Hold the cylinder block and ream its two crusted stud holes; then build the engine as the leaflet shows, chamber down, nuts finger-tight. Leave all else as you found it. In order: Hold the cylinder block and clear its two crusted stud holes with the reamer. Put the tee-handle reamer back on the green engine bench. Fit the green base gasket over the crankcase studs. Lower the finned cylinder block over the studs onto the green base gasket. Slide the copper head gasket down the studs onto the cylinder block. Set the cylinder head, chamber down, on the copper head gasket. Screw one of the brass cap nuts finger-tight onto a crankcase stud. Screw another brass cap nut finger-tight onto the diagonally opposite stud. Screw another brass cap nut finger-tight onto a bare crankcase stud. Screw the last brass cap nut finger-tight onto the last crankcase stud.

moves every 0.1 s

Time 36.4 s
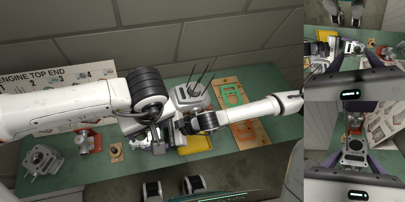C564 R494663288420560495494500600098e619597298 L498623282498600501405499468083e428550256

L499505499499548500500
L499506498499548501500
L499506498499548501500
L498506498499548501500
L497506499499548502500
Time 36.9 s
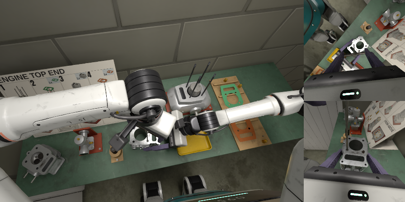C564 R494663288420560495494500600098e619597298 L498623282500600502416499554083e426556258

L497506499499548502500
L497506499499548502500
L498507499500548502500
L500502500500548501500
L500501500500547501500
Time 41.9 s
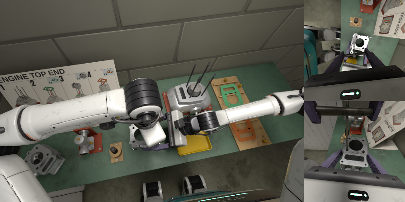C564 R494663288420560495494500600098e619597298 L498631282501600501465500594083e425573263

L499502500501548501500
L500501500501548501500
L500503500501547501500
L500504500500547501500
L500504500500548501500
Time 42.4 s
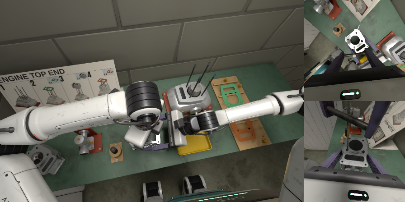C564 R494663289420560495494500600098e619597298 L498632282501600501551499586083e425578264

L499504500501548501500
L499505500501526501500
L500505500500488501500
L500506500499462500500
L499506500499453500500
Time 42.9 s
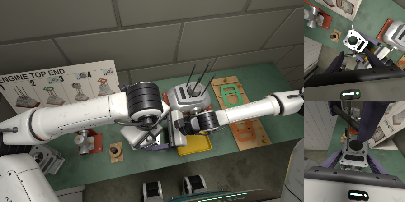C564 R494663288420560495494500600098e619597298 L498632282500600501564499577083e426579264

L499506500500451499500
L500506499500451499500
L500505499500451500500
L500505500500451500500
L500505500500451499500
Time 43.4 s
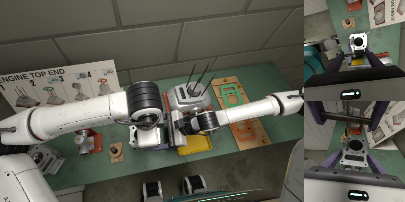C564 R494663288420560495494500600098e619597298 L498633282500600500480500598083e426577264

L500505500501451499500
L500502500501452500500
L500502500500453500500
L500503501500453499500
L500503500501452499500
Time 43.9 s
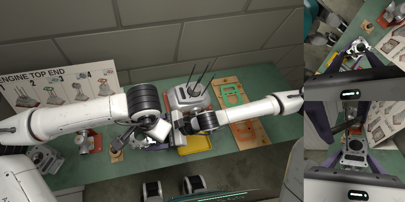C564 R494663288420560495494500600098e619597298 L497635282501600500411500545083e425577263

L501503500501452500500
L501503500500453500500
L500503500500453499500
L500503500501453499500
L501503500501453499500
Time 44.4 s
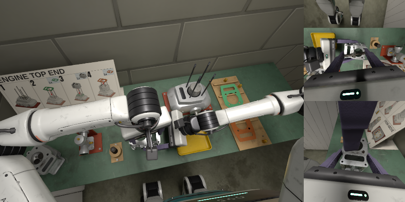C564 R494663288421560495494500600098e619597298 L497637282500600501409500458083e425577263

L501503500500453499500
L501503501501454498500
L501502501501468498500
L501501501501487499500
hold
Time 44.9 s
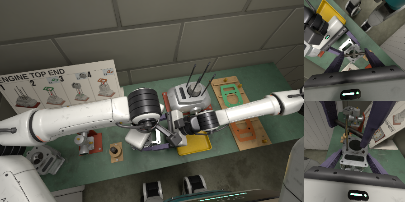C564 R494663289421561495494500600098e619597298 L497638282500600501452500412083e425576263

hold
L501490500
L501480500
L501470500
L500465500
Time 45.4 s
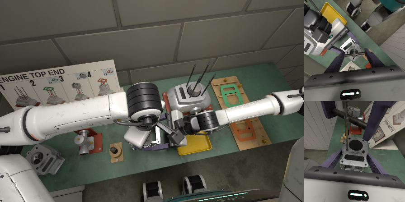C564 R494663288421561495494500600098e619597298 L498631282500600501452501412083e425573263

L500463500
L500463501
L500463507e505475497
L499464516e506473496
L498476528500500499500e508484501
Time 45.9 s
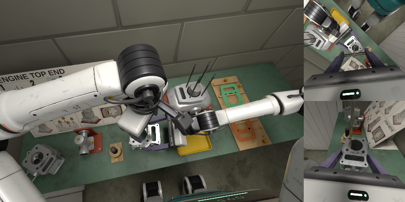C564 R494663288420560495494500600098e619597298 L497611285500600502452502412083e428561262

L497492534
L498506525
L499513510
L500510501
hold
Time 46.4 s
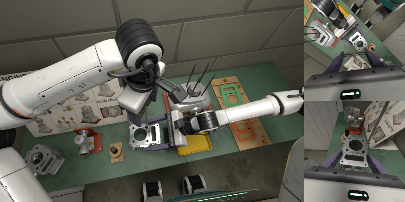C564 R494663288420560495494500600098e619597298 L497612295501600501452501412083e430562264

hold
hold
L500501500
L500503500
L500503500
L499503500
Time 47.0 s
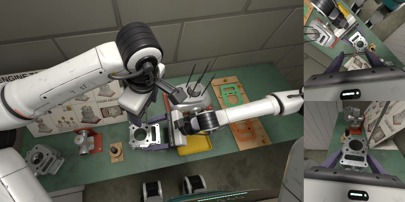C564 R494663288420560495494500600098e619597298 L497613296501600501452502412083e430563264

L499504500
L499504500
L500503500
L500503500
L500503499
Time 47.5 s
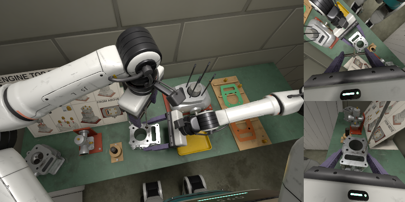C564 R494663288420560495494500600098e619597298 L496616296501600501452501412083e429564264

L500503499
L500503500
L500503500
L500502500
L501502500
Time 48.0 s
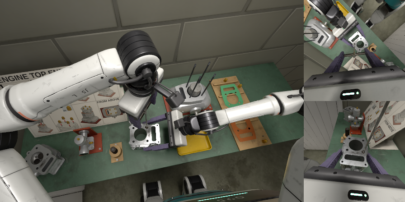C564 R494663288420560495494500600098e619597298 L496617296501600501452501412083e429564264

L500503500
L500505500
R501498500 L500500500
hold
hold
hold
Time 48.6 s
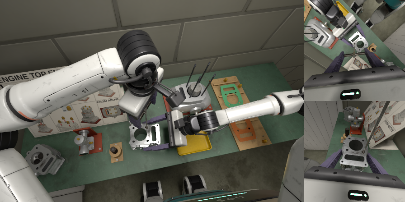C564 R494663288420560495494500600098e619597298 L496617296501600501452501412083e429565264

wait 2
L500501500
L500503500
L501505499
L502506499499500501500
L502506499499511501500
L501507499499529501500
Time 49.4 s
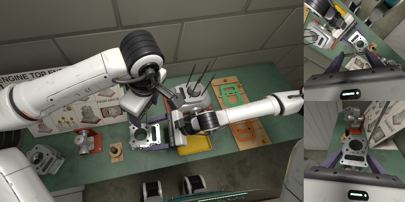C564 R494663288420560495494500600098e619597298 L497617296500600501442501419083e430565265

L500507499499543500500
L500507499499548500500
L499507499499548501500
L499507498499548501500
L499507498499548501500
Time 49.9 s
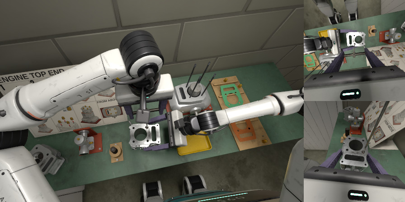C564 R494663288420560495494500600098e619597298 L497617296501600501400501493083e430569266

L499507498499548501500
L498507499499548502500
L498507499499548502500
L498506499499548502500
L498507499500548502500
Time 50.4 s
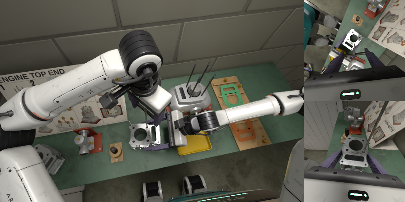C564 R494663288420560495494500600098e619597298 L497618295501600500432501573083e430573267

L498506500500548502500
L499501501501548501500
L500502500501547501500
L500504500501547501500
L500504500500548500500
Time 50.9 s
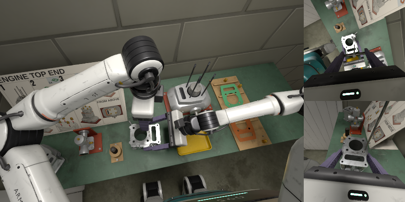C564 R494663289420560495494500600098e619597298 L497620295500600500514500599083e431577269

L500504500500547500500
L500506500500547500500
L500506500500547500500
L500506500500545500500
L500506500500516500500
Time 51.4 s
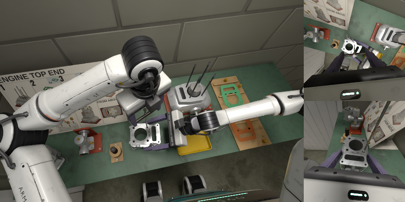C564 R494663289420560495494500600098e619597298 L497620295500600500582500557083e432580270

L500506500500478500500
L500506500500457500500
L500507500500452500500
L500506500500451499500
L500506500500451499500
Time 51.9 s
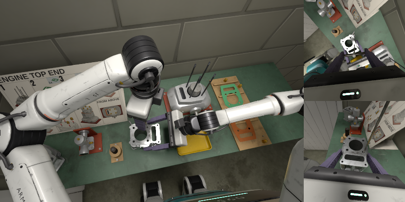C564 R494663289420560495494500600098e619597298 L497620296500600500519500598083e432579269

L500507500500451500500
L499507500500451500500
L499506500500451500500
L499506499500451501500
L499507500500451501500
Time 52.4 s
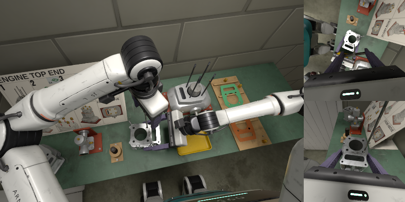C564 R494663289420560495494500600098e619597298 L497620295501600500435501576083e431577268

L499507500500452501500
L498507500500451501500
L498507500500451501500
L498507500500451501500
L499506499499451502500
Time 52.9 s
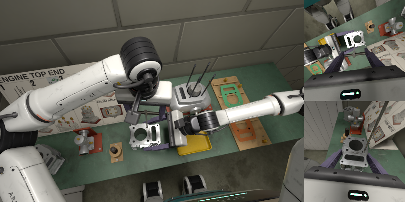C564 R494663288420560495494500600098e619597298 L497620296501600501400501497083e430575267

L499506499499451501500
L499506499499452501500
L499507499499452501500
L499507499499451501500
L499507498499460500500
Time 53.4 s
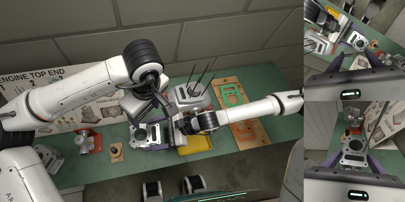C564 R494663288420560495494500600098e619597298 L497622296500600500438500421083e430573267

L500502499500495500500
L500501499500530500500
L501503500499545500500
L500504500499547500500
L500504499500547500500
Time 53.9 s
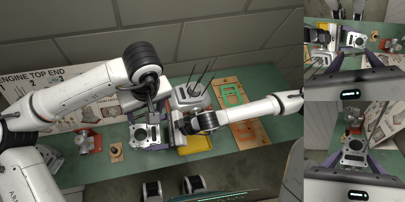C564 R494663288420560495494500600098e619597298 L497623296500600500405500469083e430575268

L500505499500547500500
L499506499500547501500
L499506500499547501500
L499507499499547501500
L499507499500547501500
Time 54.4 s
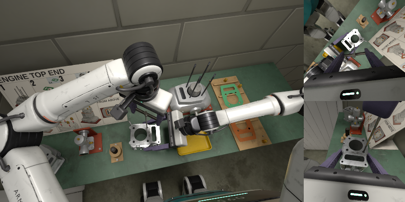C564 R494663288420560495494500600098e619597298 L497623296501600501416500554083e430578268

L498507499500548501500
L498506500500548501500
L498507500500547501500
L498506500500547501500
L498506500501547502500
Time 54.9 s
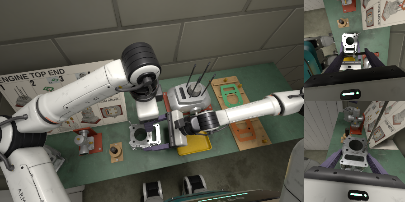C564 R494663288420560495494500600098e619597298 L497623295501600500489501599083e431581269

L499507500501547502500
L499507500501548501500
L500501500500548500500
L500501500500547500500
L501504500500547500500
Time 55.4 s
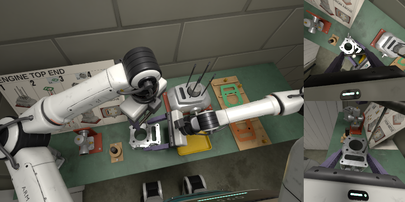C564 R494663288421560495494500600098e619597298 L497626296501600501571499571083e431584269

L500504500499538500500
L500502499499520501500
hold
hold
hold
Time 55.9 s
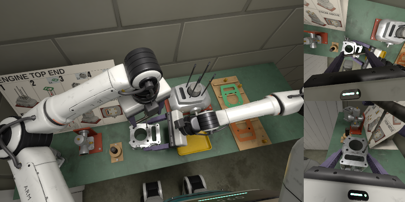C564 R494663288420560495494500600098e619597298 L497626296500600500587500549083e432586269

L499503499500490500500
L499505499500472500500
L500506499499458500500
L500506500499452500500
L500506500499451500500
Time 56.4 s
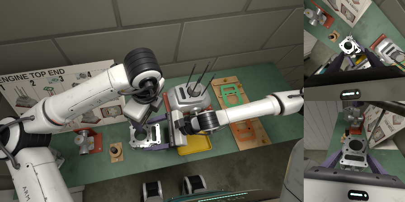C564 R494663288420560495494500600098e619597298 L497626296500600500542500591083e431585269

L500507500500451500500
L500506499500451500500
L500506500500451500500
L500506500500451500500
L499506500500451500500
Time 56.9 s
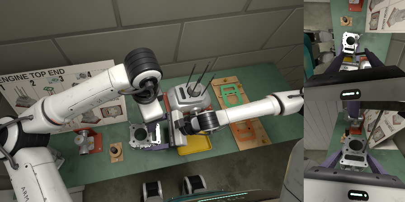C564 R494663288420560495494500600098e619597298 L497627295500600500456500590083e431584269

L499506500501451500500
L499506500501451500500
L499506500500451500500
L500504500500452500500
L500502500500452500500
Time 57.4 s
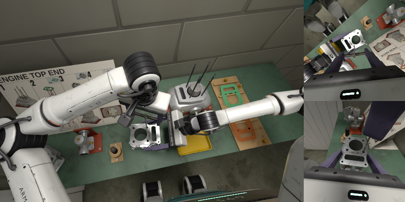C564 R494663288421560495494500600098e619597298 L497629295500600501402500521083e430584268

L501502500500453500500
L500503500500453500500
L500504500500453500500
L500505500500452500500
L500506500500452500500
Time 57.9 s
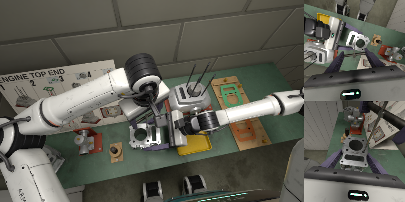C564 R495663288420560495494500600098e619597298 L497629296500600501422501437083e430583268

L500506500500454500500
L500506500500481500500
L500506500500519500500
L500506500500542500500
L500507500500548500500
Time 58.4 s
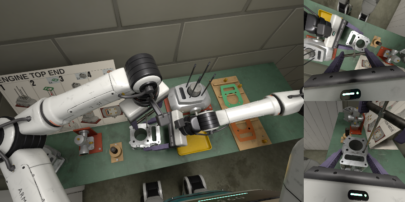C564 R494663288420560495494500600098e619597298 L497629296500600501416501445083e430583268

L500506499500548500500
L500506499500549500500
L500506499499549500500
L500507499499549500500
L499506499500549501500
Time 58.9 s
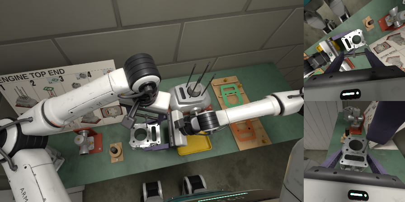C564 R494663288420560495494500600098e619597298 L497630296501600501405501531083e430585268

L499506499500549501500
L499506499499548501500
L498507499500548501500
L498506499500549501500
L498507499500549502500
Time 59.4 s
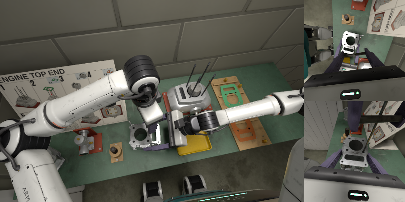C564 R494663288421561495494500600098e619597298 L497631295501600500465501594083e430587268

L500502500500548501500
L500501500500548500500
L500503500500548500500
L500504500500547500500
L500504500500547500500
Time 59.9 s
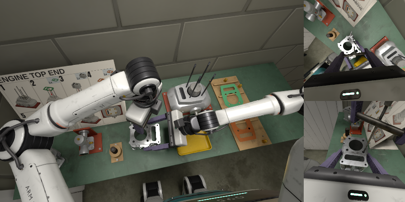C564 R494662288421561495494500600098e619597298 L497633296501600500551500586083e431589268

L500503500500547500500
L499505500500541501500
L499506500500508501500
L499506500500472500500
L499506499500455500500
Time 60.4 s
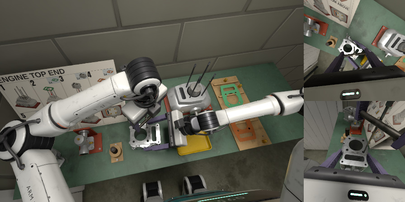C564 R494663288420560495494500600098e619597298 L497633296501600500563500578083e431589269

L499507500500452500500
L500506500500452500500
L500506500500451500500
L500506500500451500500
L500507500500451500500
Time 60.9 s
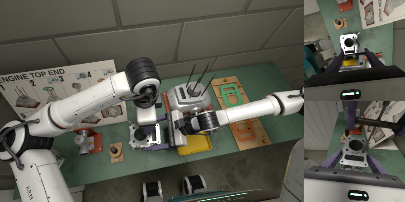C564 R494663288420560495494500600098e619597298 L497633295501600500480501598083e431589268

L500507500500451500500
L499506500501451500500
L499506500500452501500
L499506500500452501500
L500502500500452500500
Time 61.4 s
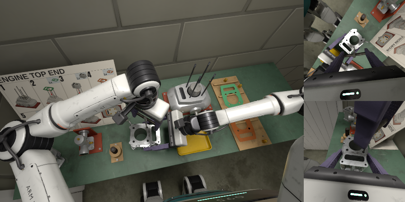C564 R494663288420560495494500600098e619597298 L497635296500600500411500545083e430590268

L500502500501452500500
L500503500501452500500
L501504500500453500500
L500505500500453500500
L500505500500452500500
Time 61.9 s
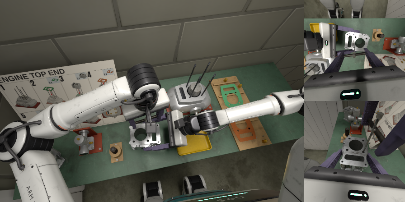C564 R494663288420560495494500600098e619597298 L497637296500600500409500458083e430590268

L500504500500452500500
L500504500500453500500
L500504500500461500500
L500503500501478500500
hold
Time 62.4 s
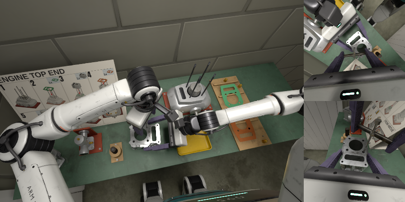C564 R494663289420560495494500600098e619597298 L497639296500600500452501412083e430592267

hold
hold
L501500500
L501502500e498496499
L500503500e498491499
L499503500e497494498
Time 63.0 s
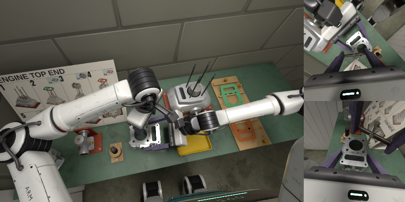C564 R494663289420560495494500600098e619597298 L497640296500600501452501412083e429590267

L500503500e499497499
L500504500
hold
hold
L500503500500523500500
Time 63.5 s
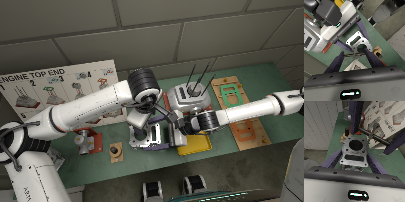C564 R494663289420560495494500600098e619597298 L497641296500600501449501414083e429589267

L500503500500546500500
L500503499500554501500
L500503499500555501500
L500503499500555501500
L500503499500555500500
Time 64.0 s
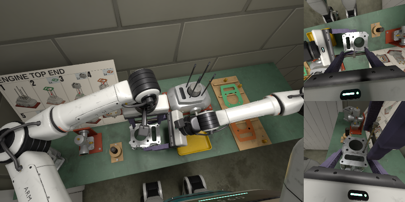C564 R495663288420560495494500600098e619597298 L497641296500600501400500497083e429589267

L500503499500556501500
L500503499500556501500
L499503499500555501500
L499503500500555501500
L499503500500555501500
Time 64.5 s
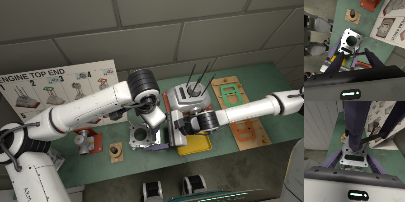C564 R494663288421560495494500600098e619597298 L497641296501600501446500584083e429590267

L499503500500555502500
L499503500500555502500
L498503500500555502500
L498503500501556501500
L499503500501556501500
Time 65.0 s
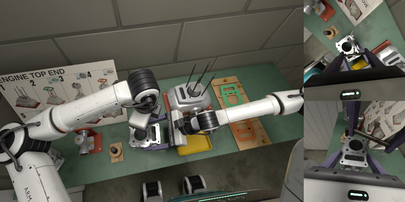C564 R494663289421560495494500600098e618597298 L497641295501600501544499590083e429590267

L499503500500555501500
L499501500500551501500e501494501
L499492500500533501500e500486501
L499480500e500478501
L499467500e502471501
